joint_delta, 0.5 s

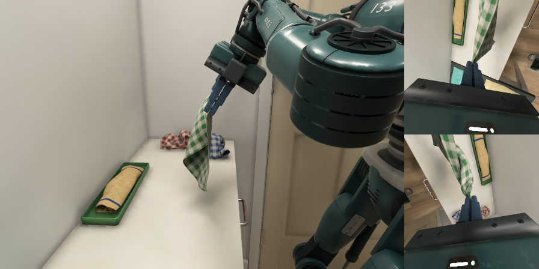R joints 116 44 -110 128 73 -69 -2, 447 -131 1083, 51 8 -86, 86 -2 51, 2. L joints 76 38 -67 127 60 -99 -13, 443 107 1079, 50 -8 -86, -87 0 -50, 2. Torso joints 447. Base. Camera 397 663 1208, 11 -94 -32, -99 -12 0

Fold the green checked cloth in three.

R500500500500500500499499 L500500500500500500500498
